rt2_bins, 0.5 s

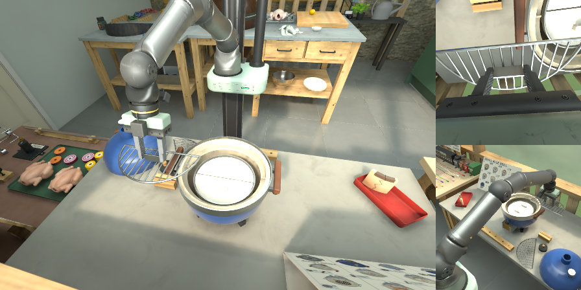R 785 -51 256, 26 0 -97, 0 100 0, 54. Base. Camera 1109 236 644, -70 -21 -68, -25 97 -4

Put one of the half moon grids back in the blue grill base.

0 121 224 123 128 128 129 154 128 128 128
